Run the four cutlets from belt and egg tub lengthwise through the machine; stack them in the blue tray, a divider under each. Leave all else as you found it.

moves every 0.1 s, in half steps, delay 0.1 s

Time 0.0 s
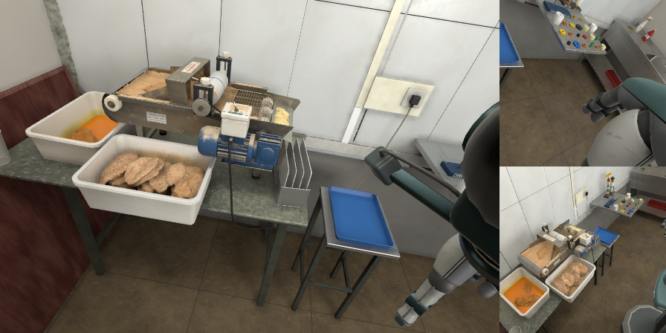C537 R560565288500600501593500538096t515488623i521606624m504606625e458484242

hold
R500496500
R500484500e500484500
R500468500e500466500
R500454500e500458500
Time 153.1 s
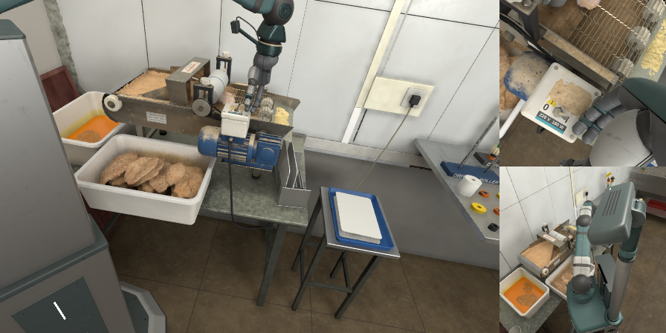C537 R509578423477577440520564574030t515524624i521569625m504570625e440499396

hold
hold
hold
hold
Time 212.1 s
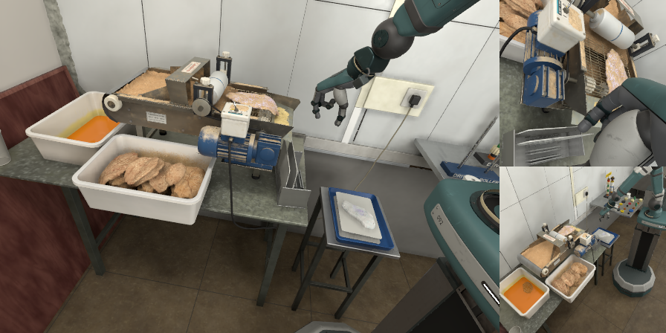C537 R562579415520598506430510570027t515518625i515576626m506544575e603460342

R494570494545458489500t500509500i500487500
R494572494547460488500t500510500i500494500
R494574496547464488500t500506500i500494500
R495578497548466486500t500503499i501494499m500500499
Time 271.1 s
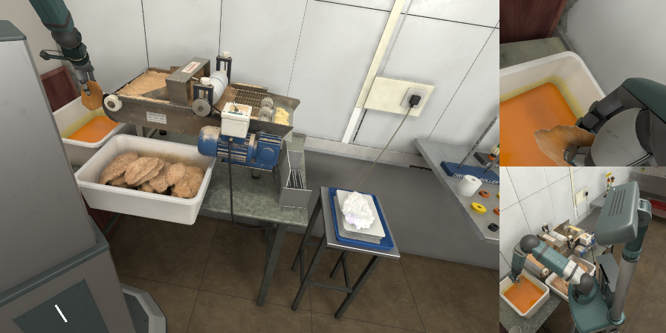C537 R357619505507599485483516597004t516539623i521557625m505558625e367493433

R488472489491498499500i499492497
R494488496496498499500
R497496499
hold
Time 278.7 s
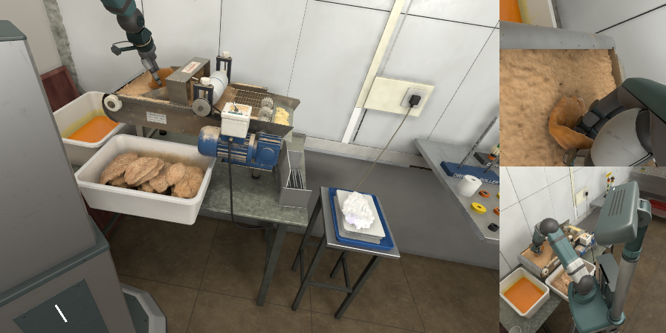C537 R427600501542591491475521595013t515534624i521561625m504563625e395483421

R506488487497500499500t500488500i500511500m500506500
R506482487496500499500t500494500i500504500
R506474487494500502500t500499500i500499500
R506466485491500503500t500503500i500497500
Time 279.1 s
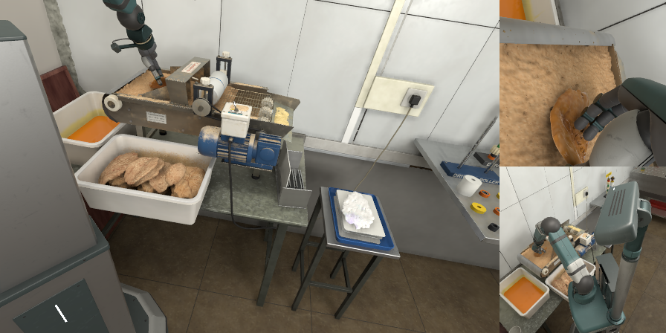C537 R429597498542590489475523594045t516516624i521577625m504574625e395480418

R504458486489500504500
R504450486489502504500
R504442486487504506500
R503428478487512511500
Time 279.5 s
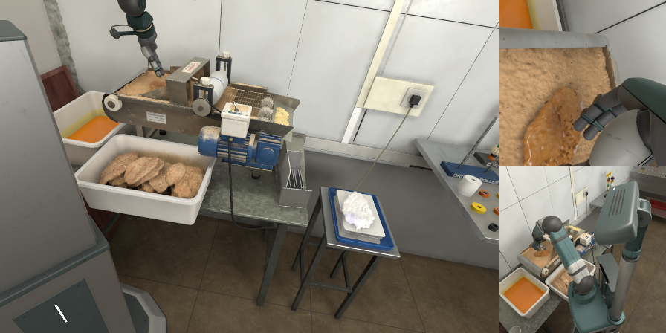C537 R429588495540590483475529592041t516519624i521575625m504575625e394477414

R504418469487520513500
R508416449492532515500
R511420433499544515500
R512428424503552516500
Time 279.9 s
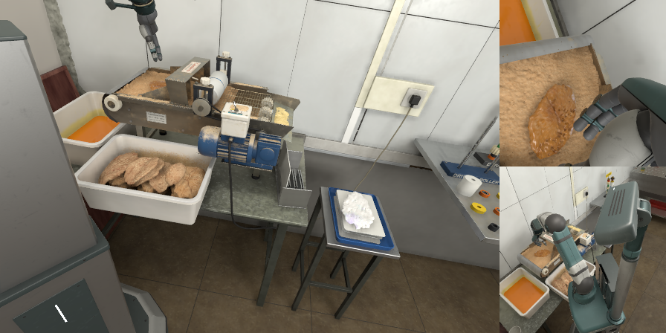C537 R430572487528591470486535593041t516519624i521575625m504575625e392470406

R512434424503554516500
R513444432503548514500
R511456446503538509500
R509472463502526506500
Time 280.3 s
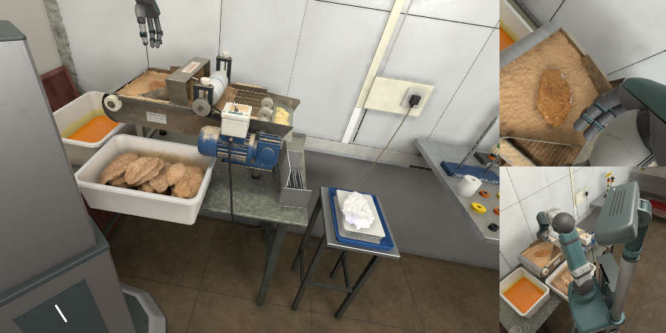C537 R431557471506594466518532593041t516519624i521575625m504575625e388462390

R505484477499516504500
hold
R504498499500502500500
hold
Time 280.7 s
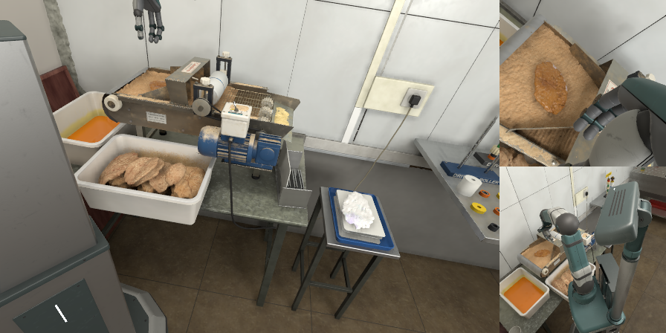C537 R432553466498594467530532590041t516519624i521575625m504575625e386461385

hold
R500510506t499505500i500495500m500495500
R501524515498500501500
R503546528497500503500
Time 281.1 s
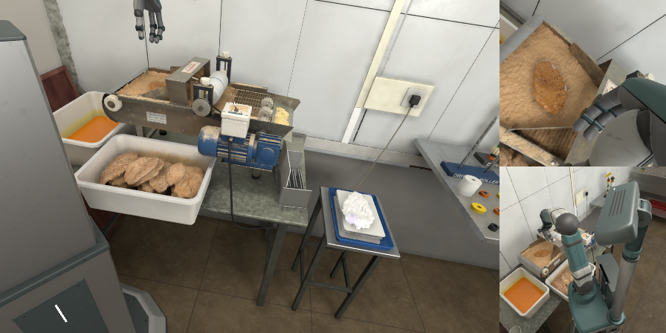C537 R432554466498594467530532590039t515520624i521574625m504574625e387461386

R505566540495498504500t500504499i500497499
R505586551493498504500t501500500i500499500
R503594558493498504500t501504499i500497499m500498499
R503598560493500504500t501508498i500495499m500497499
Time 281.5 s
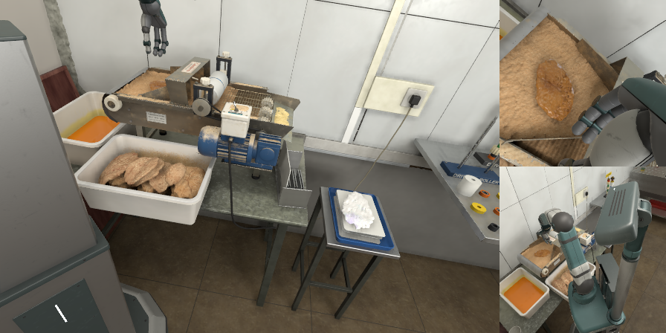C537 R433567474496593463528536589030t515525624i521569625m504570625e393467398

R505596558495500504500t500499500i500501500m500500501
R503586547497500503500t499497501i500503501m500501501
R501574534497500503500
R500558519
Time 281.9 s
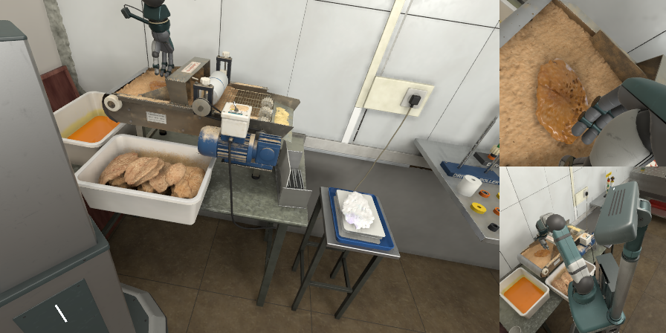C537 R434588486492591459526542587027t515526624i521568625m504569625e400480415

R501544508
R501534502
R501526502502498499500
R501514504499494498500
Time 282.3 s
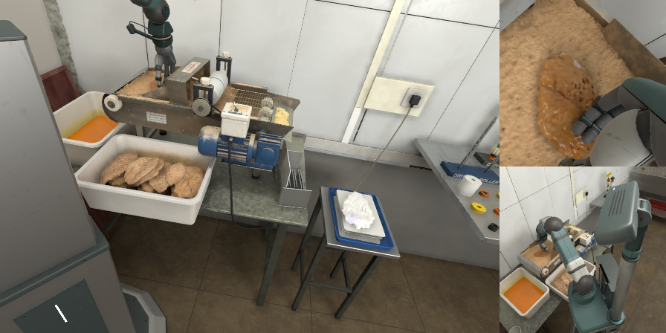C537 R434598489492590458526543586030t515524624i521569625m504569625e402486421

R503506508499486498500
R505504515496472495500
R510504524496460493500i500503501m500503501
R513504532495452491500i500505501
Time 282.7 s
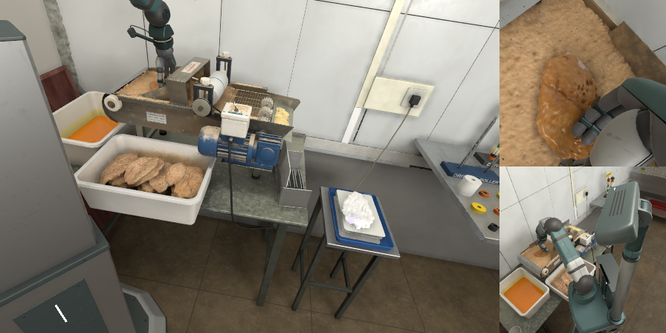C537 R435600491499590457517543589027t515524624i521566625m504567625e403488423

R513502533495448491500m499504501
R513502532495450491500i500507502
R512502528497456491500i500508502m500505501
R509502520498468494500i500509502
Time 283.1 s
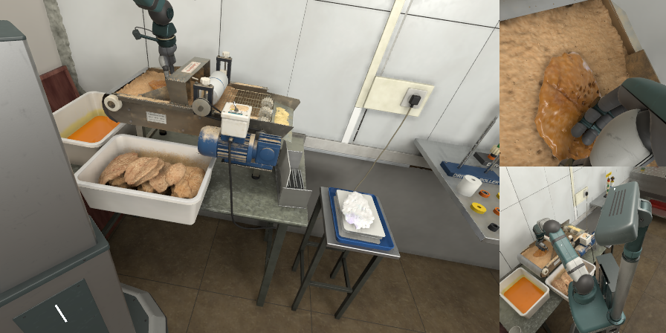C537 R438600497520588457487546588027t515524624i521565625m504568625e403493427

R506502513499478496500m500504501
R504492507i500509501
R503480503i500509501
R499466498500504500500i500508501m500501500
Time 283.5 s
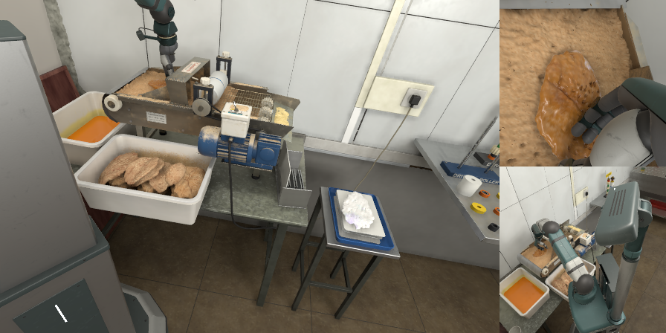C537 R440599500530587460474547584031t515524624i521568626m504571626e403495428

R494454494501510502500i500501500m500498500
R487450486503520503500i500496499
R480448479506532504500i500494499m500498500
R474446473508540506500
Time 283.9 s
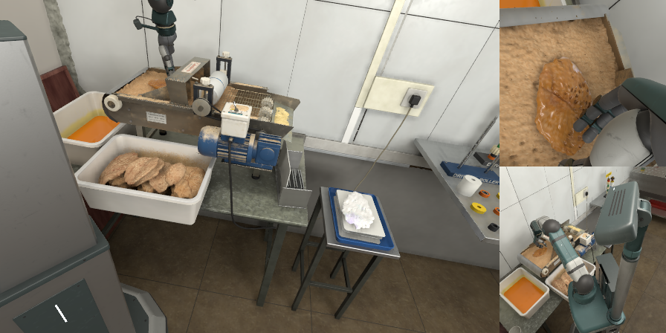C537 R439590499526588459480546587033t515524624i521574626m504571626e402490424

R470442468509546508500
R471438463508550510500
R475436458510550509500
R487432443509548508500
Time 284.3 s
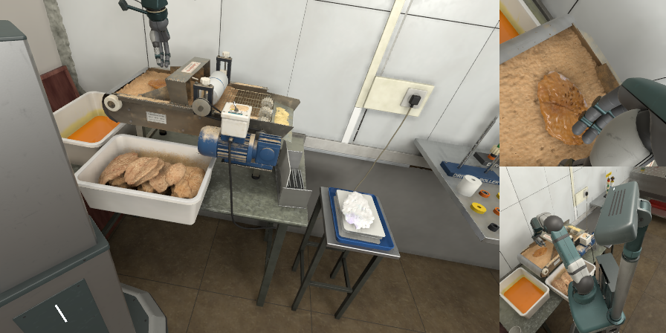C537 R432578492507591460508540591031t515524624i521569625m504570626e397478415

R500426426509544508500
R519430413508534504500
R535438410504522501500
R538450420501514497500
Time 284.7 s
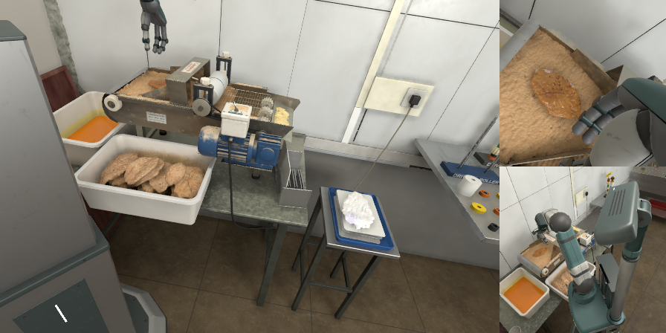C537 R431563477491594467536534587031t515524624i521569625m504570626e392466397

R534462433501510497500
R526474453501506497500
R518484471499504498500
R510494486
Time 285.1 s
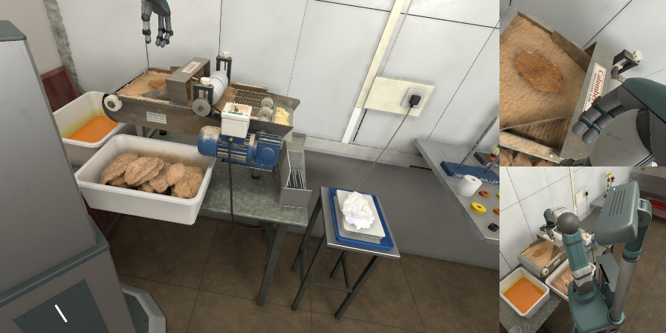C537 R437554463490595471544531584031t515524624i521569625m504570626e388461385

hold
R502500499
R502498499500500500500
hold
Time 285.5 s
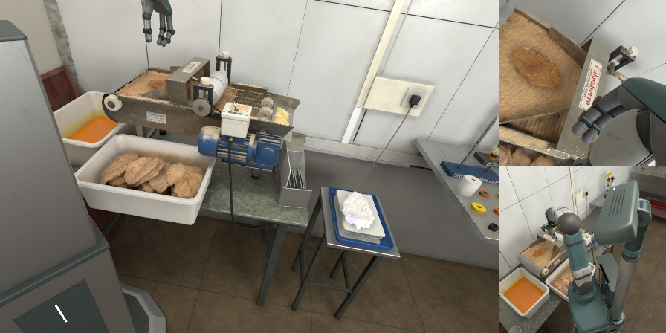C537 R439553461490595470545531584031t515524624i521569625m504570626e388460384

R500500500
R505502496
R511502490500502500500
R526504476498506501500
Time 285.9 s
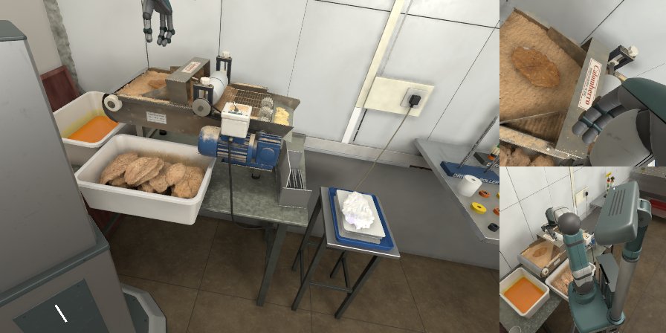C537 R439553461490595470545531584031t515524624i521569625m504570626e388460384

R543506460496510501500
R562510441494514502500
R582512424493520504500
R593514414491522505500
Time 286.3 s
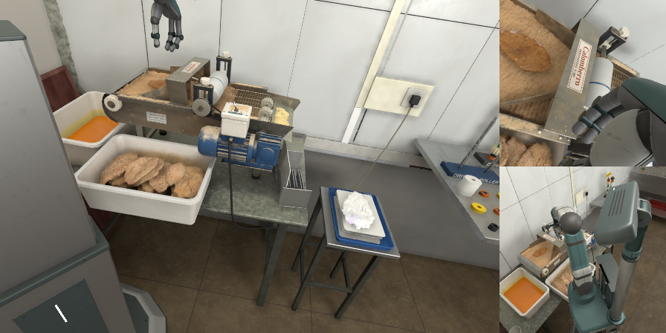C537 R448554453487594469550534580031t515524624i521569625m504570626e390461382

R600518409491522505500
R601520407491522505500
R600526407492520507500
R588528415494516506500
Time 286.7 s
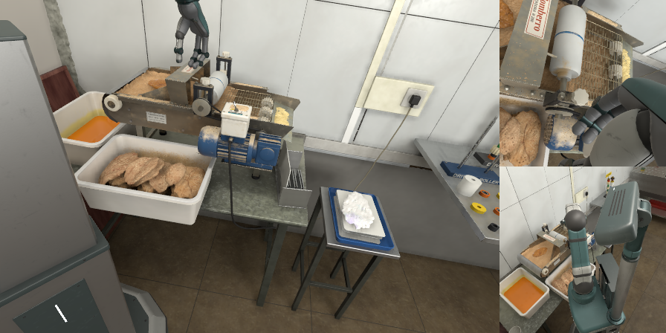C537 R468558434477591466561541568031t515524624i521569625m504570626e399463382

R574530431495512504500
R552524449497508503500
R533516466498504501500
R519510481
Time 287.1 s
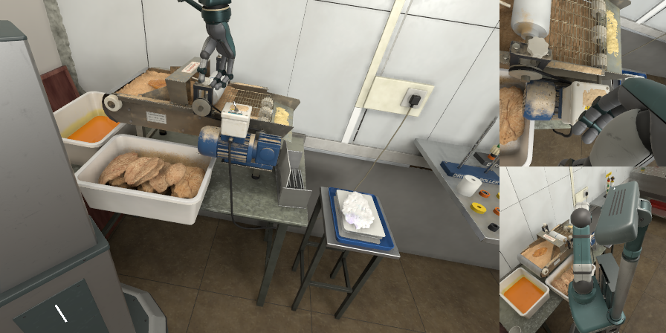C537 R483564420470589465566546559031t515524624i521569625m504570626e410467382

hold
R501500497500500500500
hold
hold
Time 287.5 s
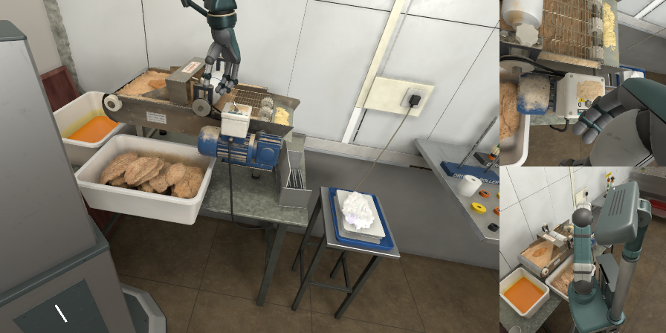C537 R485565417470589465566546559031t515524624i521569625m504570626e412468381

hold
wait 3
R501500504498496501500
R503502508497490503500
R506506511494480506500
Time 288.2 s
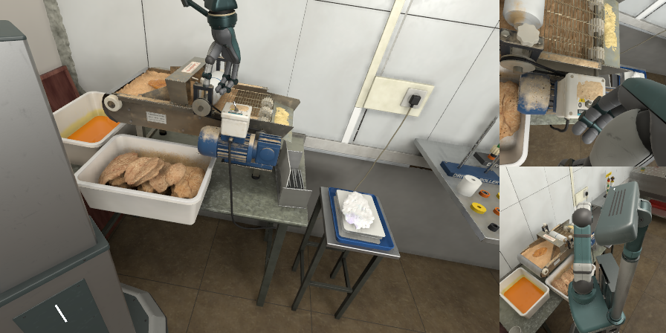C537 R485565418470588464565547560031t515524624i521569625m504570626e412468382

R508510516492470509500
R512514523489462512500
R513516527489454516500
R513518527489452516500
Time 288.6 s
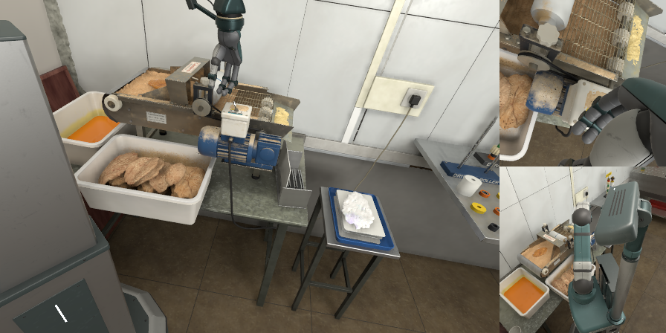C537 R488567421474583451545556570031t515524624i521569625m504570626e418473386

R512522523491454516500
R508530516494466513500
R506536511496478508500
R502534506
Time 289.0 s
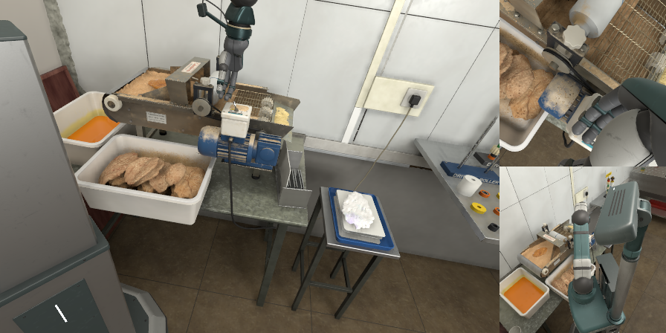C537 R490573425481577439516563576031t515524624i521569625m504570626e426481393

R503524501
R516510492500502500500
R533496485500506500500
R540490480500508500500
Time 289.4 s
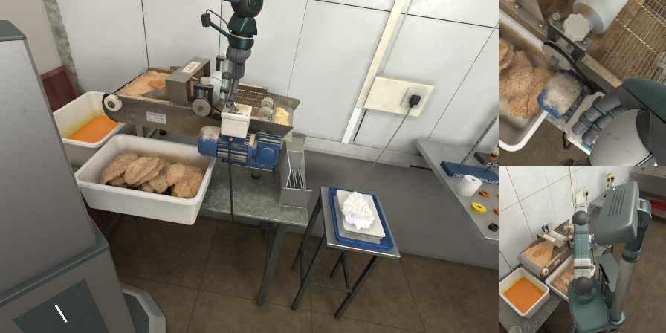C537 R493577425482577439515564576031t515524624i521569625m504570626e429485394

R539488483500506500500
R532478489500504500500m500499499
R536472494m499497499
R555488500501506497500
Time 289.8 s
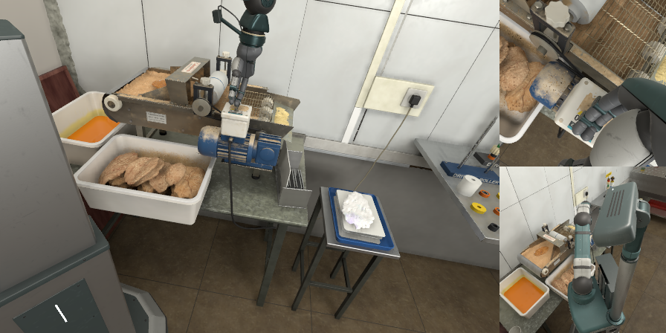C537 R499572422479577439517564575031t515524624i521569625m506570625e433489393

R558514508500506500500m499499500
R535528511m499500500
R510534505
R500524500
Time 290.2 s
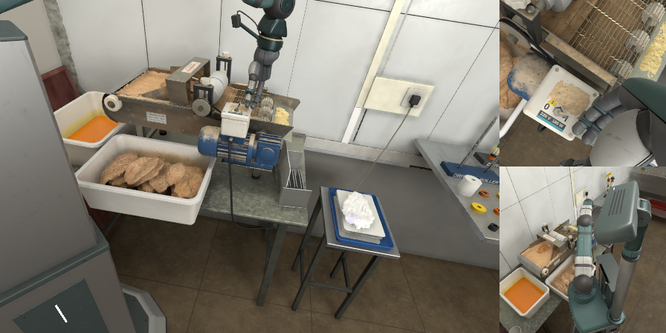C537 R509576423477577440519564574030t515524624i521569625m504569625e440498395

hold
hold
hold
hold
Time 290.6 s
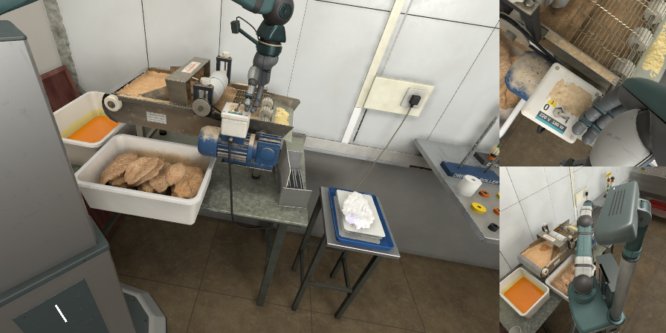C537 R509578423478577440519564575030t515524624i521569625m504569625e440499395

hold
hold
hold
hold
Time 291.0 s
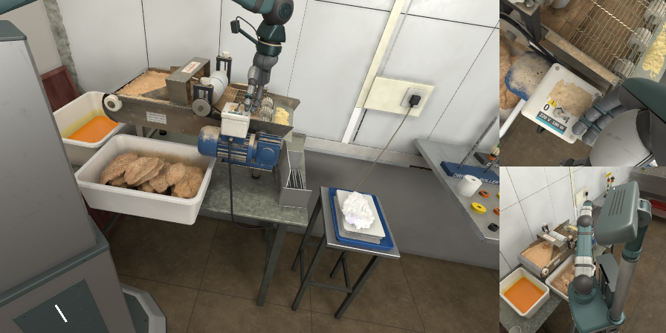C537 R509578423478577440519564575030t515524624i521569625m504569625e440499395

hold
hold
hold
hold
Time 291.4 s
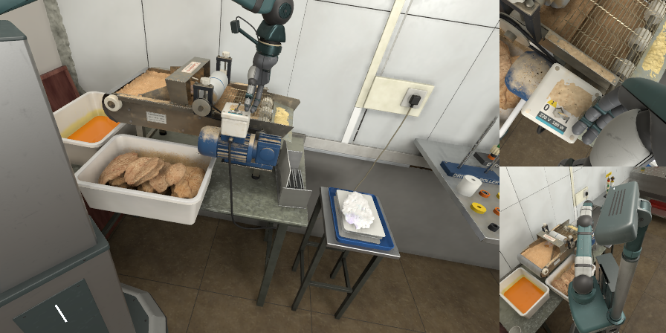C537 R509578423478577440519564575030t515524624i521569625m504569625e440499395

hold
hold
hold
hold
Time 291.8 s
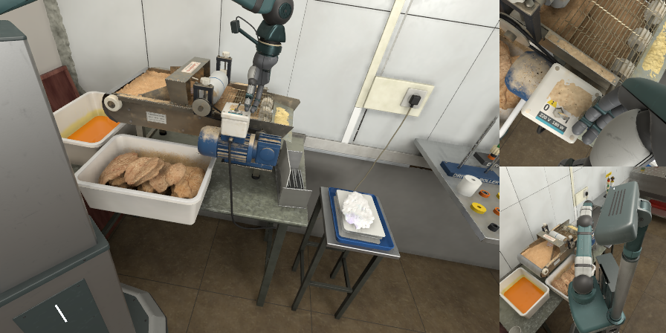C537 R509578423478577440519564575030t515524624i521569625m504569625e440499395

hold
hold
hold
hold
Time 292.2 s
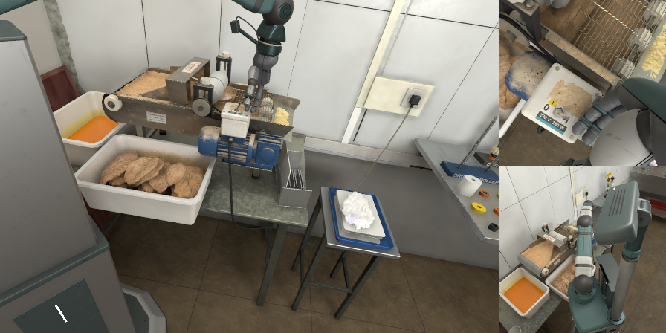C537 R509578423478577440519564575030t515524624i521569625m504569625e440499395

hold
hold
hold
hold
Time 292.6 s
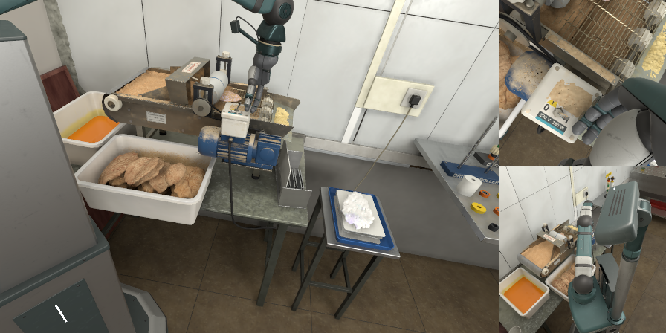C537 R509578423478577440519564575030t515524624i521569625m504569625e440499395

hold
hold
hold
hold
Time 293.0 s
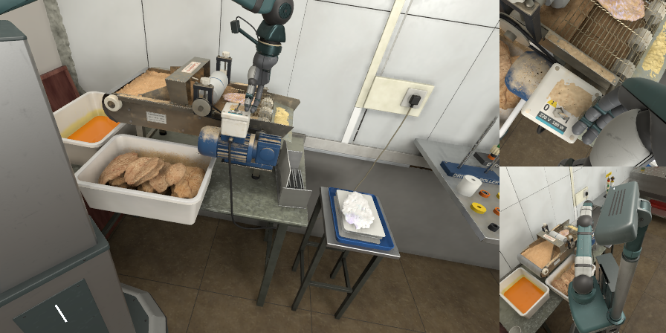C537 R509578423478577440519564575030t515524624i521569625m504569625e440499395

hold
hold
R493498498
R478494497
